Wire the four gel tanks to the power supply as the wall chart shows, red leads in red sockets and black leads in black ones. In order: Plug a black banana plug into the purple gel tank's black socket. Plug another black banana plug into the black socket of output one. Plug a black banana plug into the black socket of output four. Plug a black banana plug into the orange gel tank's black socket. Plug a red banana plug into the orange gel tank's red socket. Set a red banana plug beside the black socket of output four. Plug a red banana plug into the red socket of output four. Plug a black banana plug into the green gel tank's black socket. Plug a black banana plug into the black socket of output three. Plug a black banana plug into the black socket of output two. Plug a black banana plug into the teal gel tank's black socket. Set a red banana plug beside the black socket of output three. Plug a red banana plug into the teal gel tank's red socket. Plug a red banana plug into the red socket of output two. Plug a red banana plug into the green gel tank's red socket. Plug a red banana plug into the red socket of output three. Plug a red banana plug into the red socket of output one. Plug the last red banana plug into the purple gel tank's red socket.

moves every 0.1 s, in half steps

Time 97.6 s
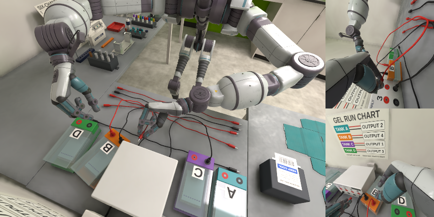C552 R447605326555582481467501406005t521540653i524576655m509554592e410578474 L490631322450552431586543471000t520455653i525430655m509444578e648594379

hold
hold
hold
L492516498500498500500
L485528495503496499500
L483532490
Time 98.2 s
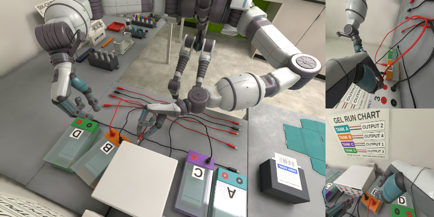C552 R447605326555582481467501406005t521540653i524576655m509554592e410578474 L489634322451553430586543472000t520455653i525430655m509444578e646597379

L484526486t503483494i503517494
L488518488t503489496i502511496
L493508492t502490497i501509497
L497502497
hold
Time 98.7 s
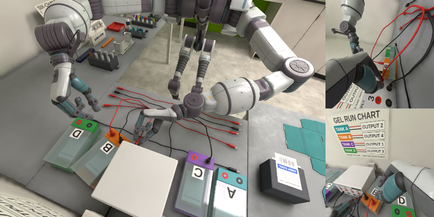C552 R447605326555582482467501406005t521540653i524576655m509554592e410578474 L486638319452553430586543473000t520455653i524429655m509444578e643600378

L500500500
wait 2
L499500497500496500500
L496500494
L497500492500496500500
L497500492
